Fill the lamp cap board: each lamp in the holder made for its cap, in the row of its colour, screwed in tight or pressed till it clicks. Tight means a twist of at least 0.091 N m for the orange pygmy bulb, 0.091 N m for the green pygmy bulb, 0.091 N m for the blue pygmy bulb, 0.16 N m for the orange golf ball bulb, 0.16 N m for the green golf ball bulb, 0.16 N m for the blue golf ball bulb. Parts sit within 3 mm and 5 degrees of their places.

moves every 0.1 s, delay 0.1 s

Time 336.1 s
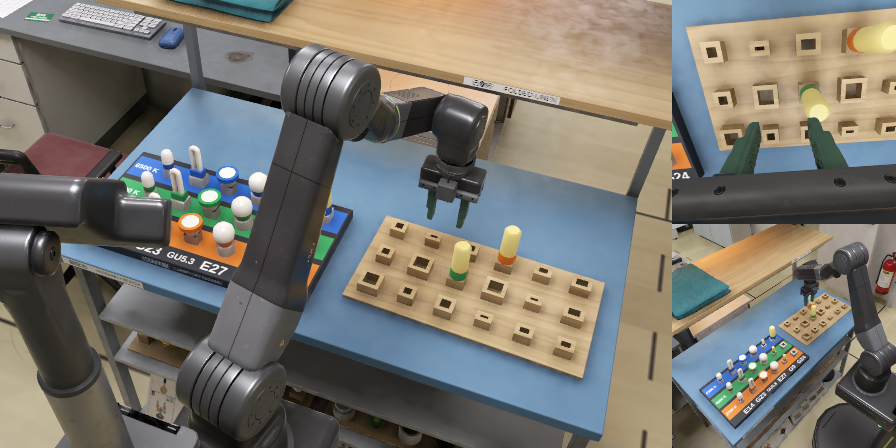C546 R554750493500600500593500462047e499639439

R514510490
R507505494500500499500
hold
R499500499
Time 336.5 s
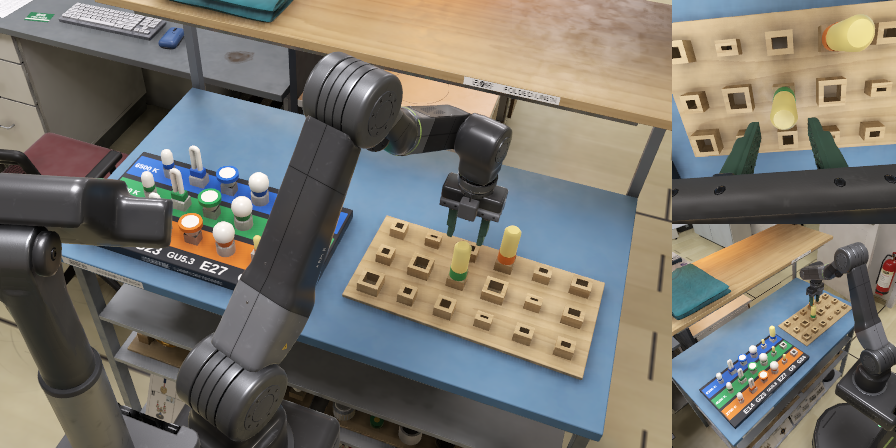C546 R562755488499600500592501462047e505641440

hold
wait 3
R498498500
hold
R498499500
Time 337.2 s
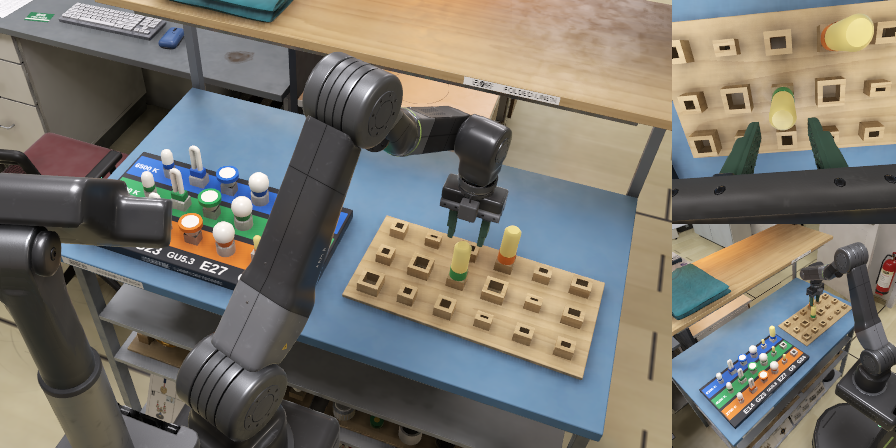C546 R562755488500600500592500461047e505641440

hold
hold
R499510499
R499521499
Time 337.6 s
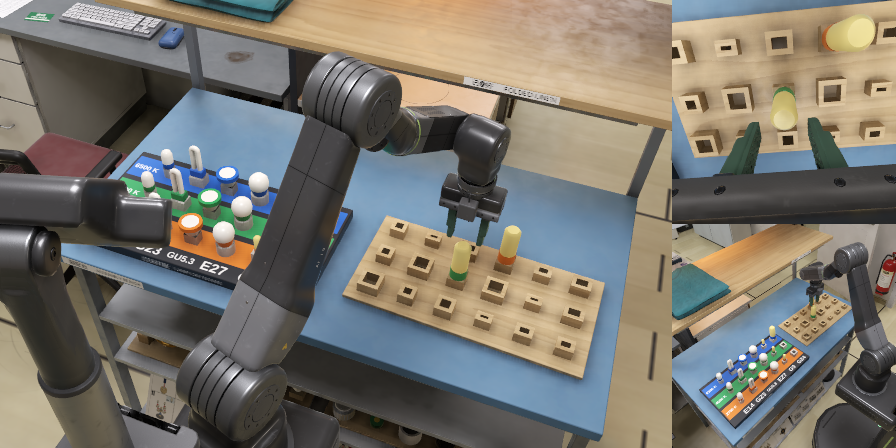C546 R561756488500600500592500461047e505642440

R499531499
R499535499
R499530499
R499521499
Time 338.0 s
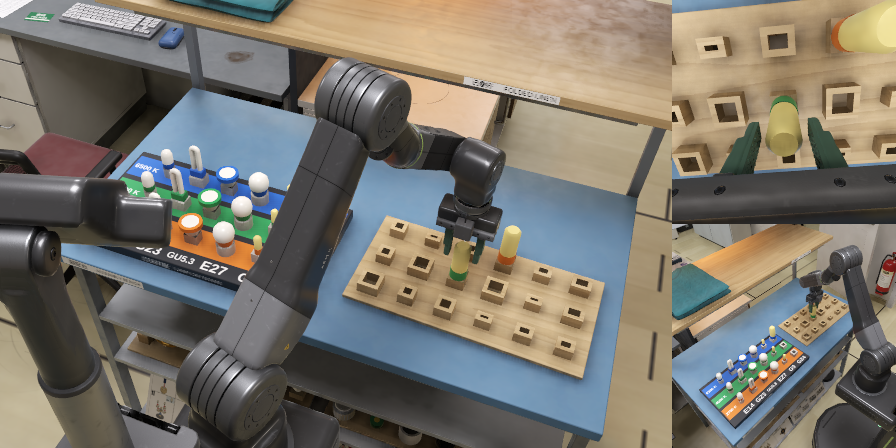C546 R562769488500600500592500461047e508646445

R499512499
R499506500500500500460
R499502500500500500460
R499500500500500499460
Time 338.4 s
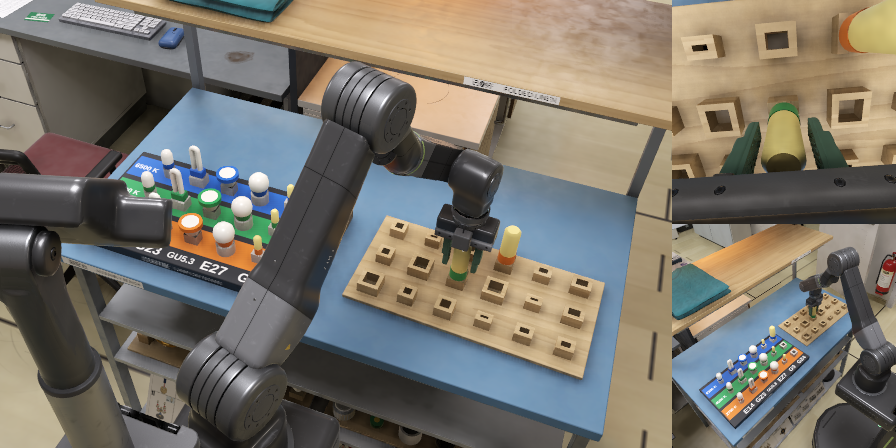C546 R562774488499600500592500461047e510650447

hold
R499499499500500500467
hold
R499497499
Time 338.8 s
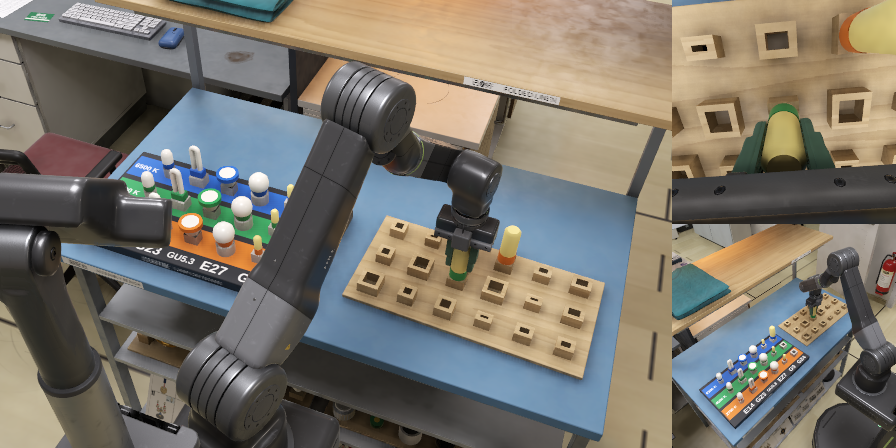C546 R562774488500600500592500461032e510650448

R499489499
R499479500
R499467500
R497458500
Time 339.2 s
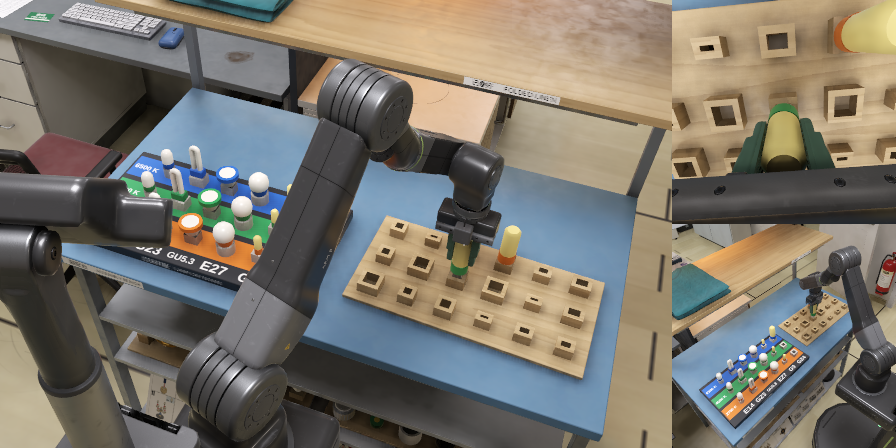C546 R562768488500600500592500461032e509648446

R488452502
R477452506500499500500
R464460510
R453471513
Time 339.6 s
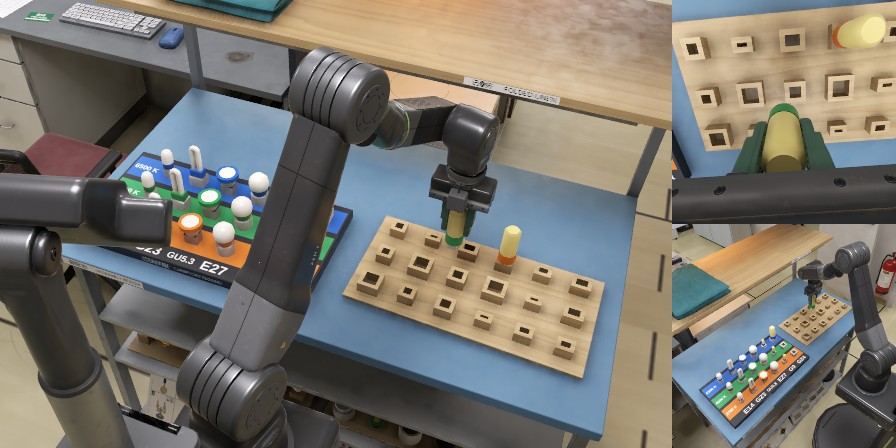C546 R555748490500600500593500462032e500638438

R447481515
R445488516500499501500
R444494516
R443498516
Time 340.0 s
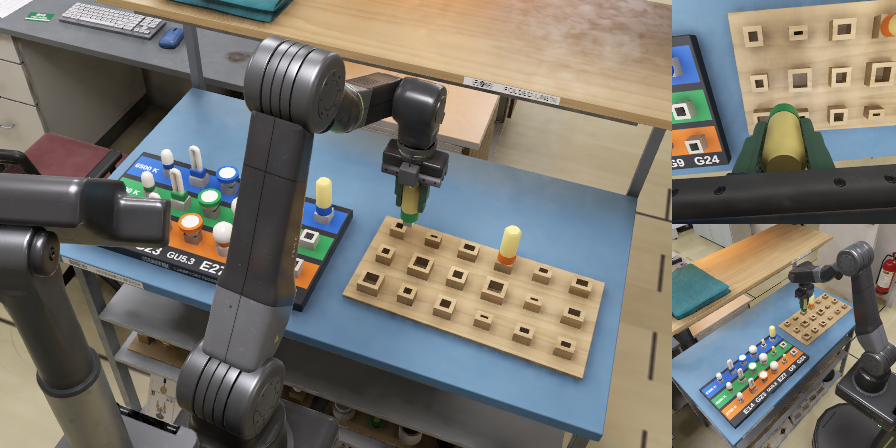C546 R532741496500600500593500463032e487632434

R443500516500499500500
R444500517
R444501516
R445502515501499501500
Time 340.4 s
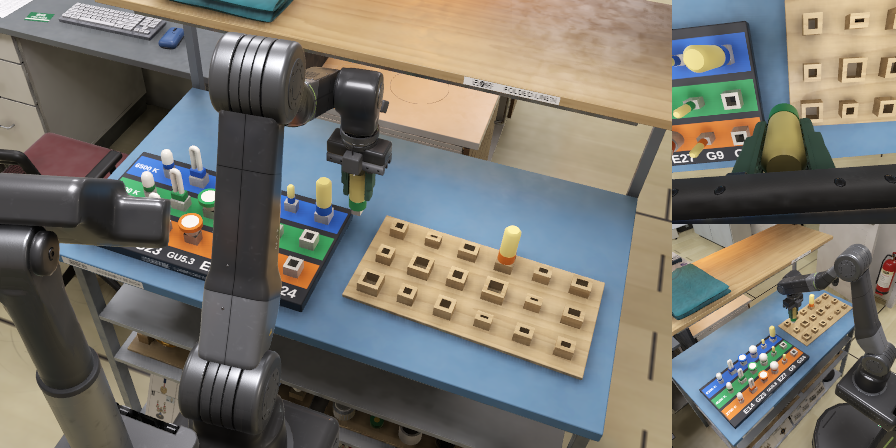C546 R504741504501600499593499464032e473630434

R453502513
R463502510
R475501507
R485500503
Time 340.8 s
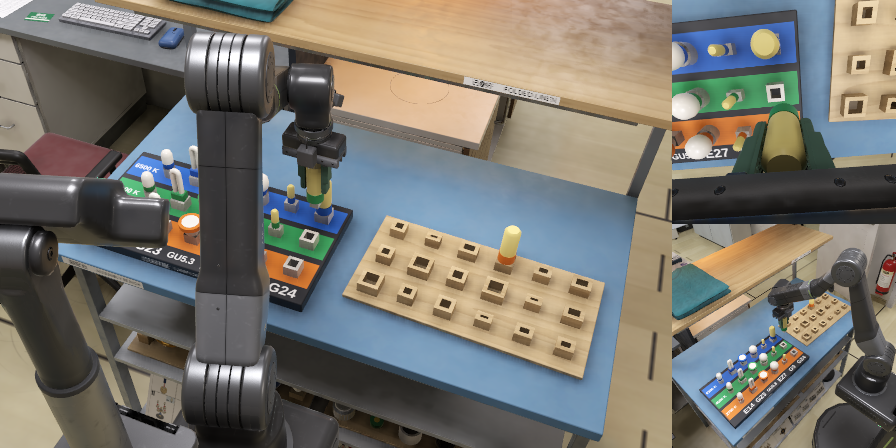C546 R488742509500600500593500465032e468630436

R494500501
R499499499500499500500
R500499499
hold
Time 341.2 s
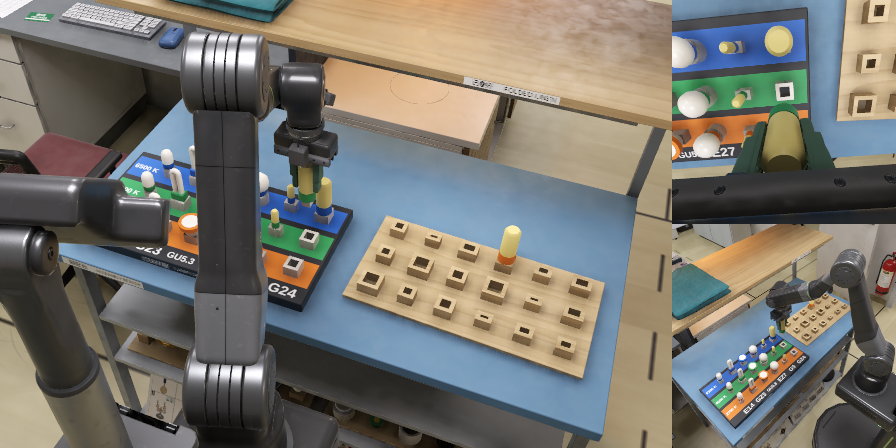C546 R485743509500600500594500465032e466630436

hold
hold
R501499498
R502499498
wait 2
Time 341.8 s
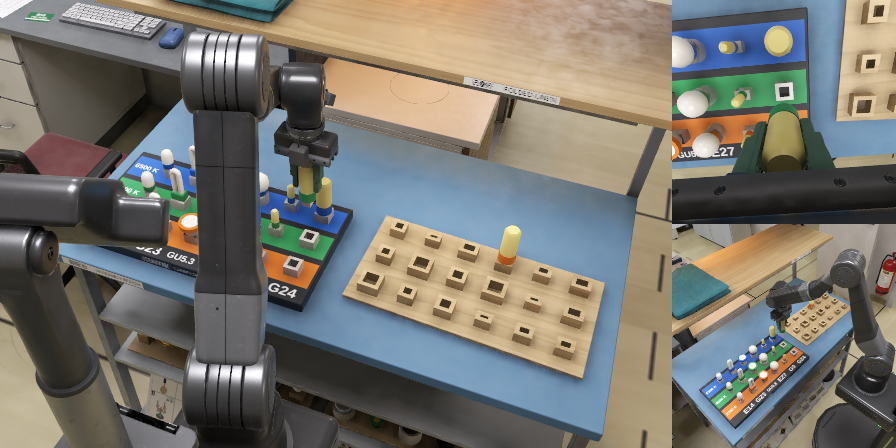C546 R486743509500600500594500465032e466630436

hold
R500511499
R500524499
R500536499
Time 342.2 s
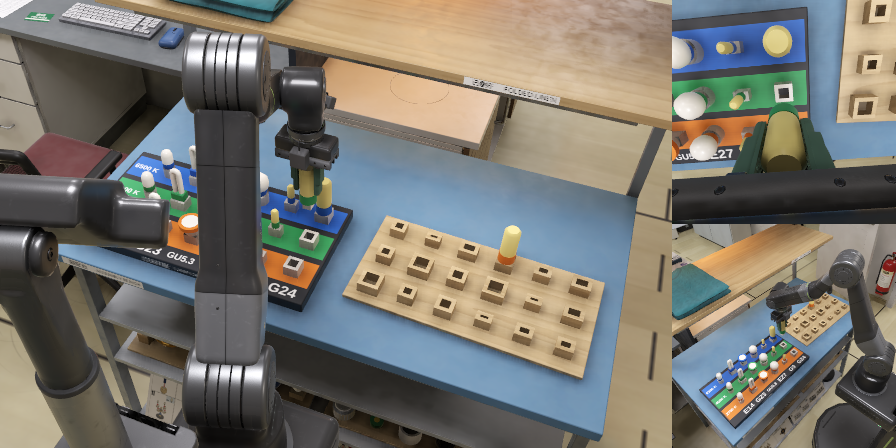C546 R486746509500600500594500465032e466631437

R500540499
R500534499
R500523498
R500513498
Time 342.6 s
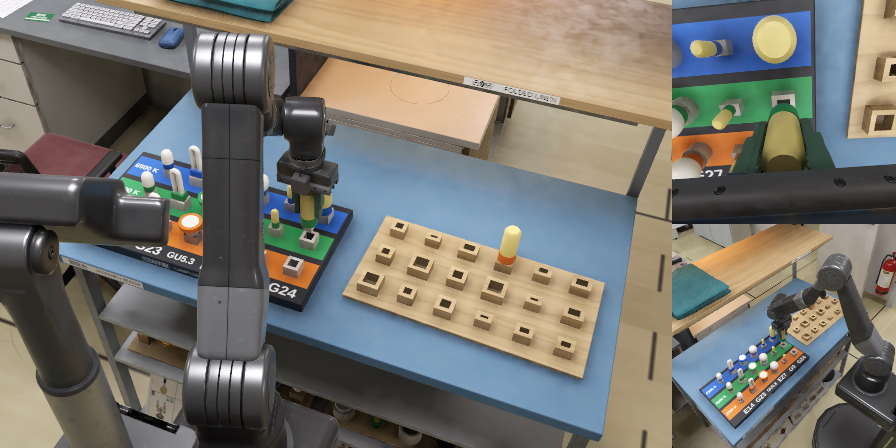C546 R486762509500600500594500465032e467636446

R500508499
R500507499
R500508499
R500511499
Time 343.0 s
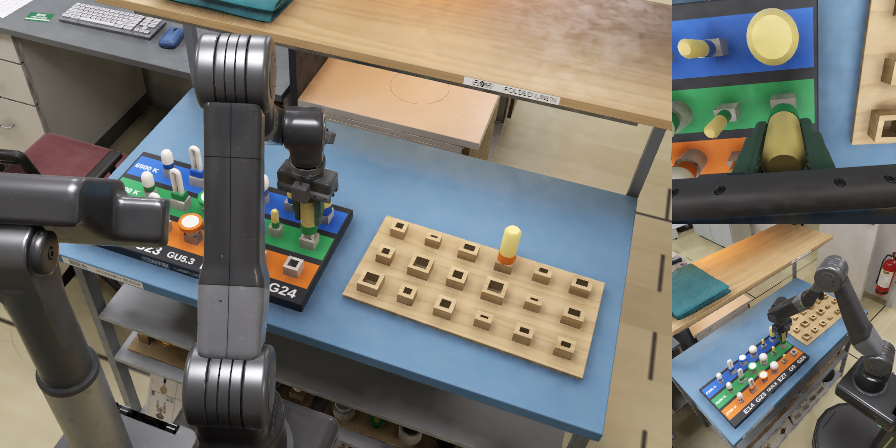C546 R486766509500600500594500465032e467638449

R500514499
R500515499
R500512499
R500505499
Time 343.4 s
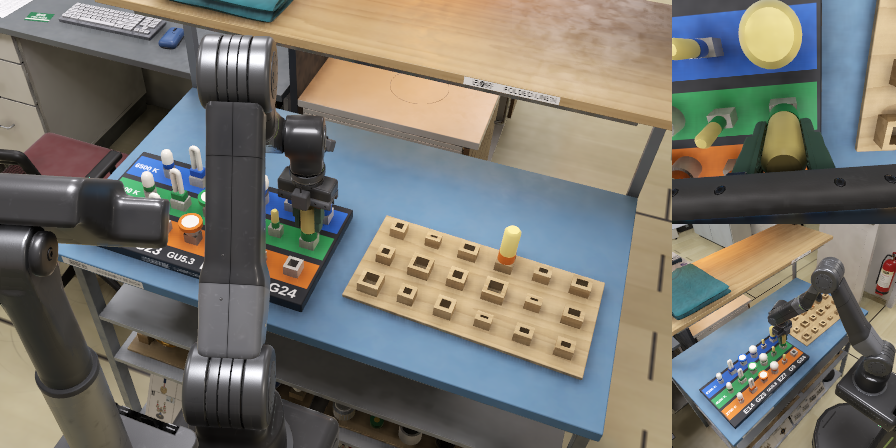C546 R486770509500600500594500465032e467641453

R500498499
R500497498
hold
hold
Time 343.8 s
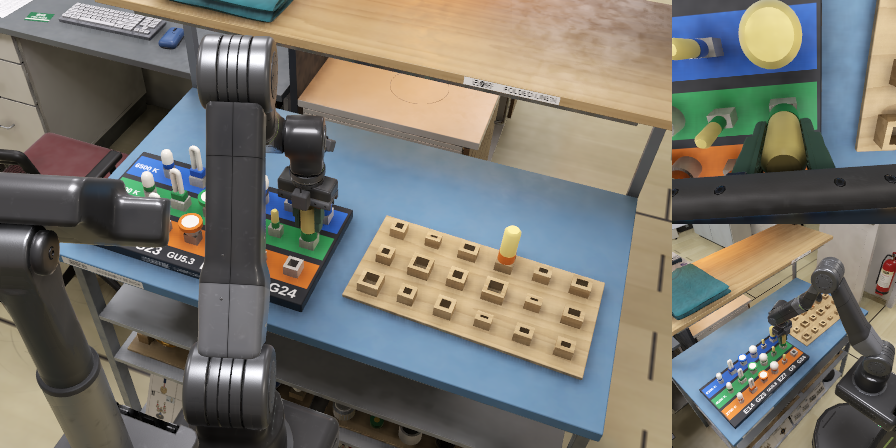C546 R486770509500600500594500465032e467641452

R500497499500500500515
hold
hold
hold
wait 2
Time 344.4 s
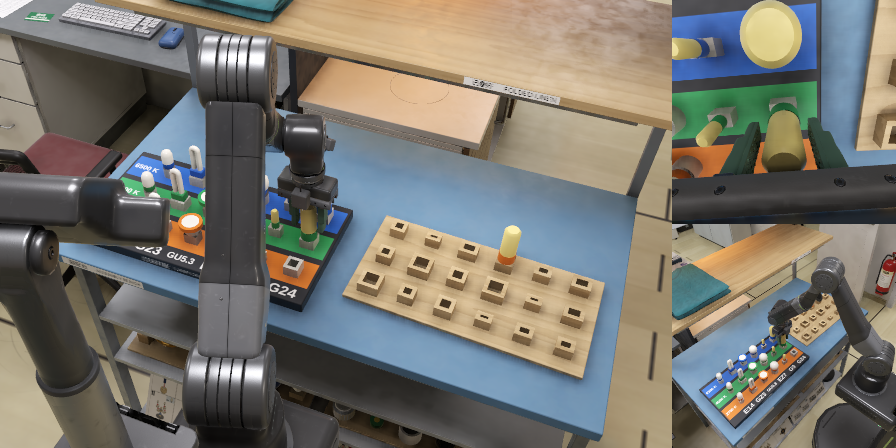C546 R485770509500600500594500465047e467640452

R500494499
R500484498
R500472498
R500462499
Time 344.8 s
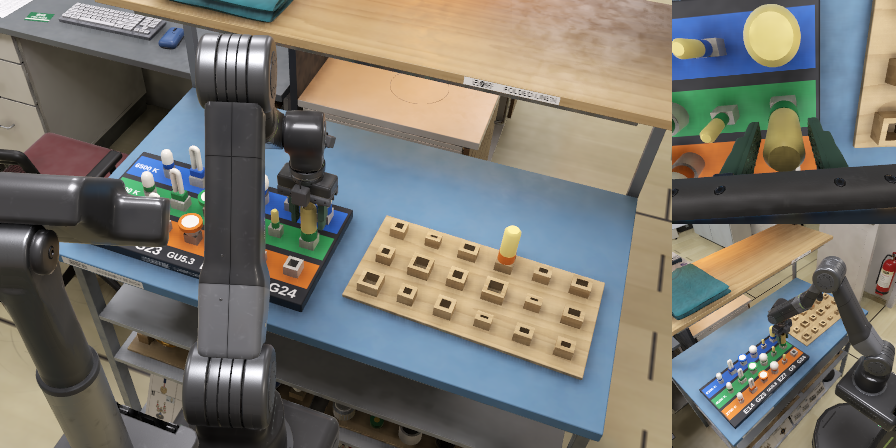C546 R485767509500600500594500465047e467639450

R506455499
R516451497500501500500
R530456495
R544468494
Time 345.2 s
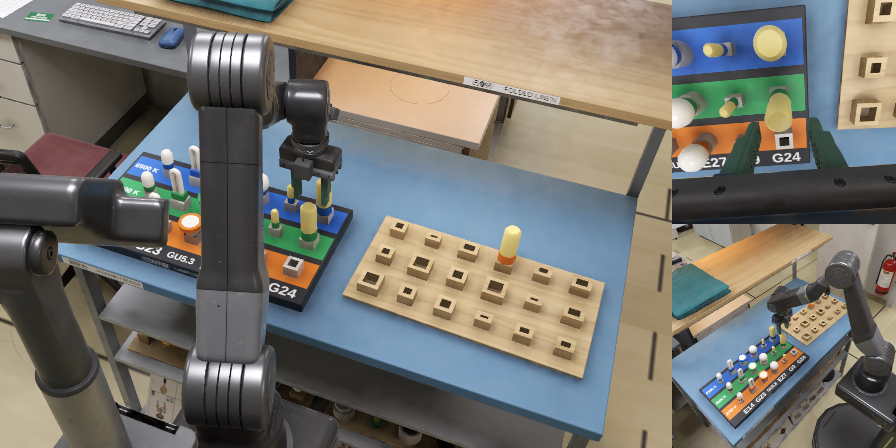C546 R488748509500600500594500465047e468632439

R553482493
R557492492500501500500
R559498492
R559499492
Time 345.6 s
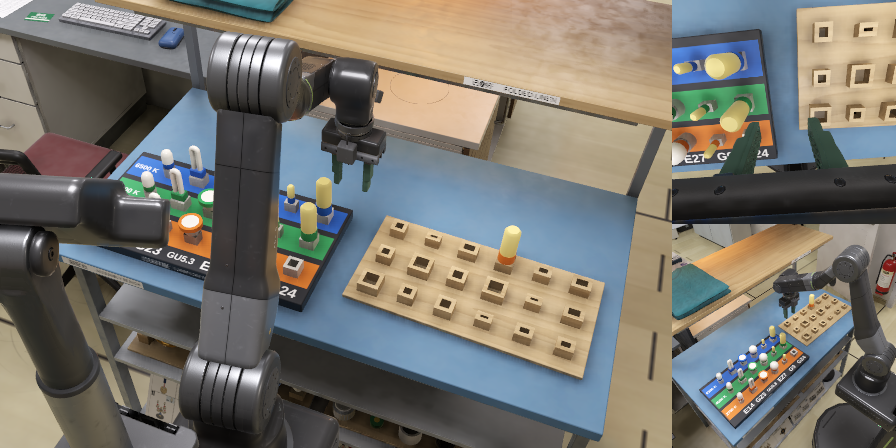C546 R510739507499600500593501464047e476631436

R558500492
R558499492500501499500
R558501492
R558503492
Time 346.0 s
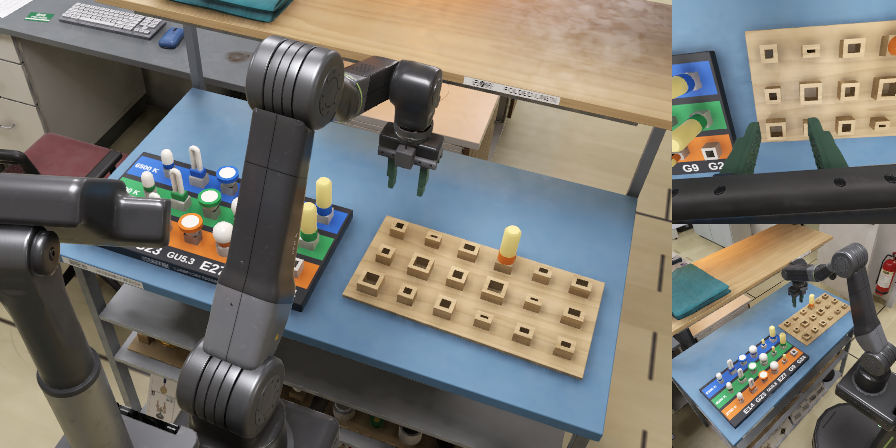C546 R540739504500600500593501463047e492636440

R558507493
R556512493502501499500
R555517494504501498500
R554521494507500496500
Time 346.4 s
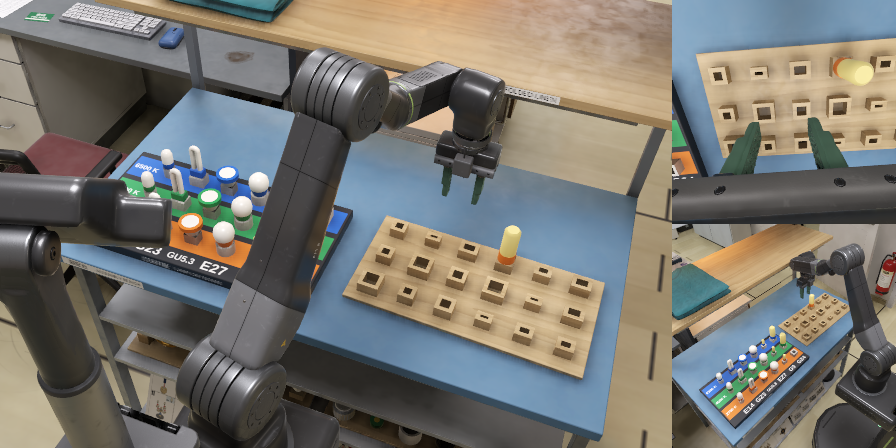C546 R562742502500600501593501462047e503642443

R548523495508500496500
R538520496507501497500
R527515498505501497500
R516510499503501498500
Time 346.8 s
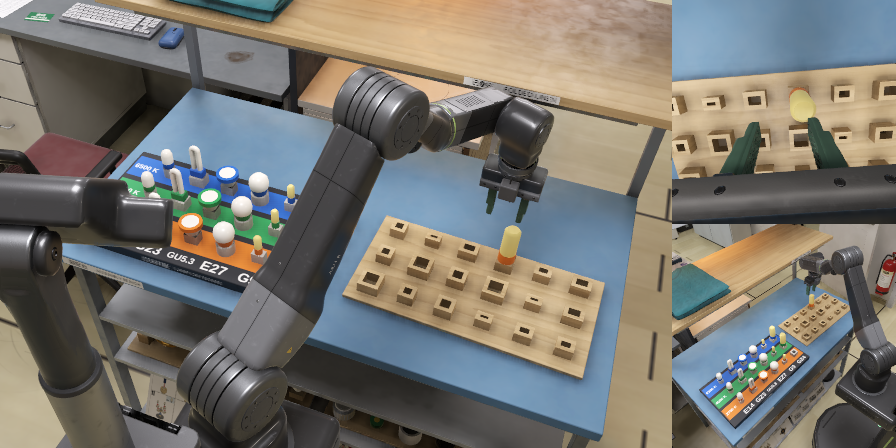C546 R585753500504599512592501462047e517652444

R507505500502500499500
R502502499501500499500
hold
hold
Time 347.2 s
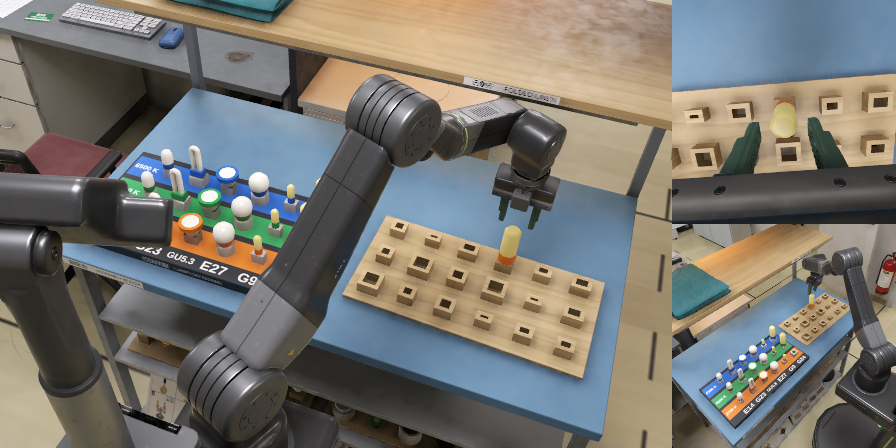C546 R588755500505599514592501461047e518653444

hold
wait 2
R497498500
hold
hold
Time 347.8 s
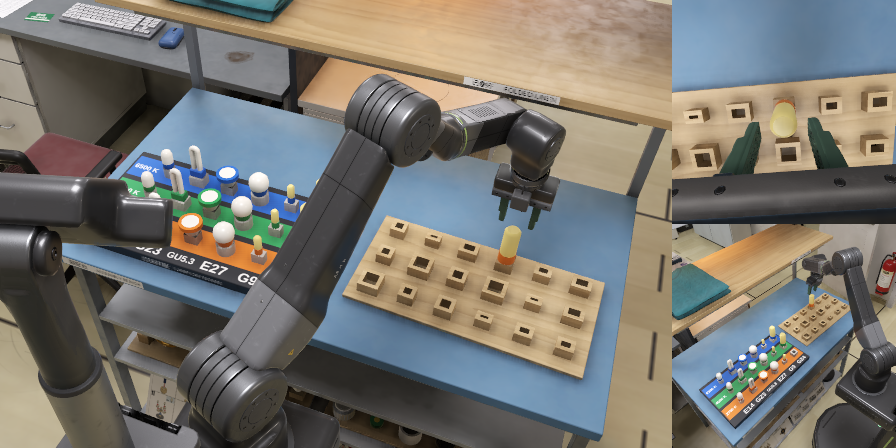C546 R588755500505599514592501461047e518653444

hold
R499510499499500501500
R499520499497500501500
R498523498494500502500
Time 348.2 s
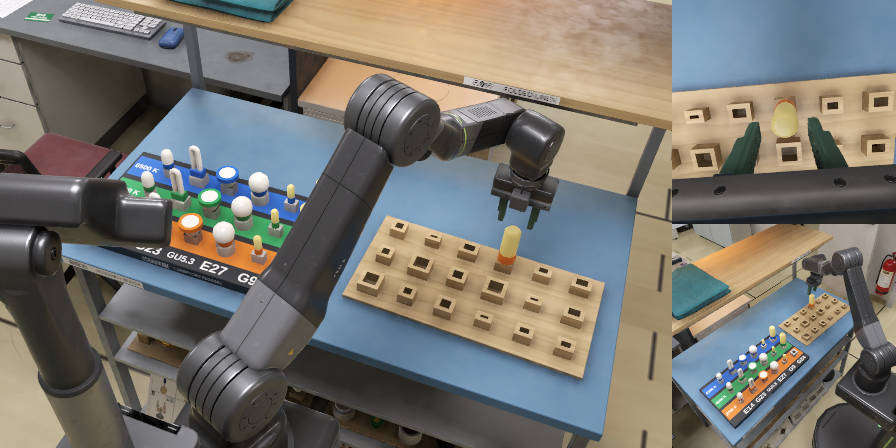C546 R588756500505599514592501461047e519653445

R497520498493500503500
R498519497493500503500
R498519498493500502500
R498519499
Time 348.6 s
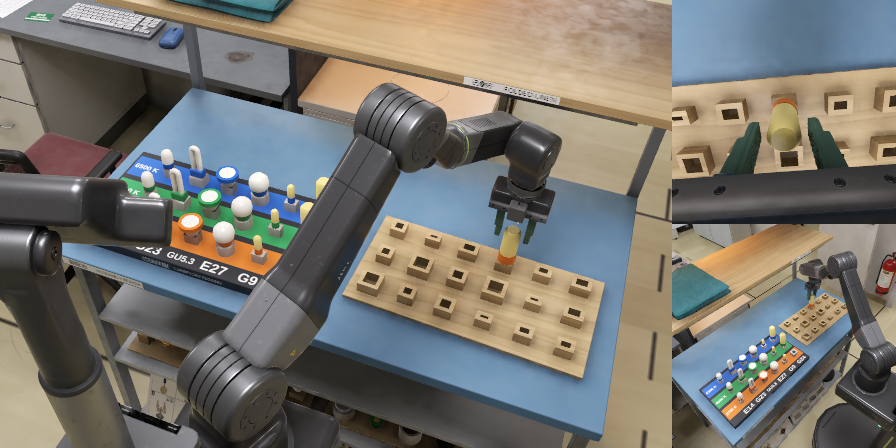C546 R588767499501600503592501461047e523662451

R498517499
R499512499500500500500
R499506499500500500460
R499502499500500500460
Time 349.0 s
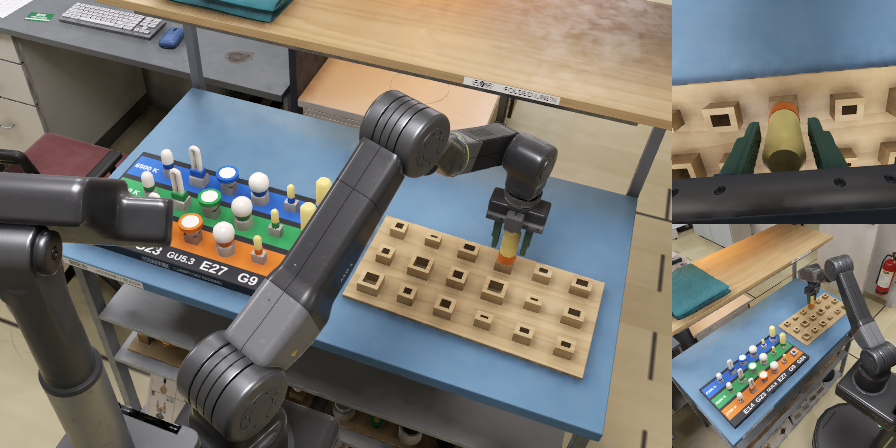C546 R588774499500600500592500461047e524665453

R498500499500500500460
R499499500
hold
R499499500500500500490
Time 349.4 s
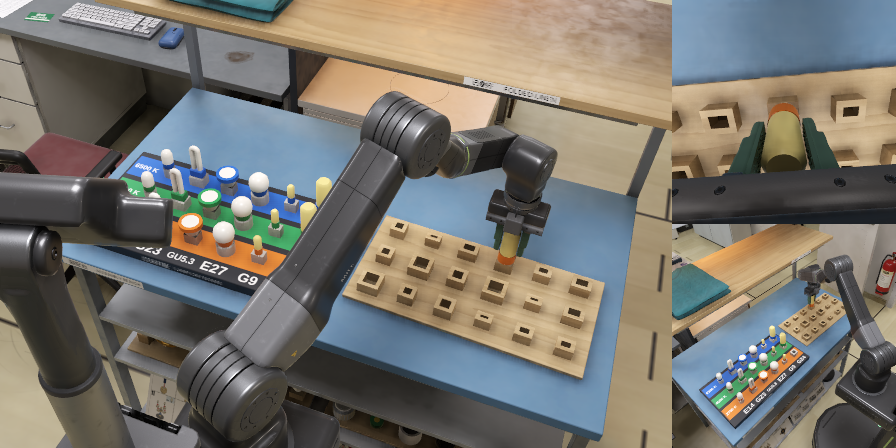C546 R588774500500600500592500461032e524666453

R498497499500500500490
R498488499500500500490
R499478500501500500500
R499474501504500498500
